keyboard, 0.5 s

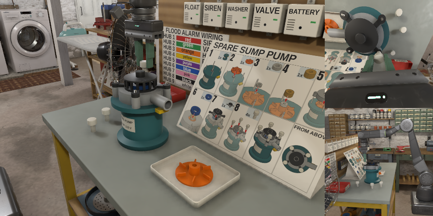R -53 183 740, 0 100 0, -75 0 66, 30. Base. Camera 396, 0 41 91, 100 1 0

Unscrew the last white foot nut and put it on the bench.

> q17 x9
